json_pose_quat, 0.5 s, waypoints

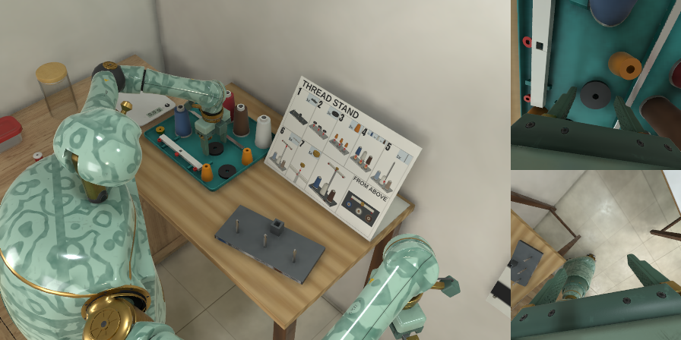R 530 -355 326, 0 0 -100, 0 -100 0, 110. L 410 498 26, 0 0 -100, 86 51 0, 68. Base. Camera 168 -726 1236, 20 65 -73, 96 -29 0
{"right": {"position": [0.530, -0.355, 0.326], "rotation": [0.000, 1.000, 0.000, -0.001], "gripper": 0.110}, "left": {"position": [0.410, 0.498, 0.026], "rotation": [0.001, 0.494, 0.870, -0.001], "gripper": 0.068}, "base": [0.000, 0.000, 0.000]}

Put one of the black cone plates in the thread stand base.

{"left": {"position": [0.409, 0.498, 0.019], "rotation": [-0.004, 0.498, 0.867, 0.004]}, "base": [0.000, 0.000, -0.001]}
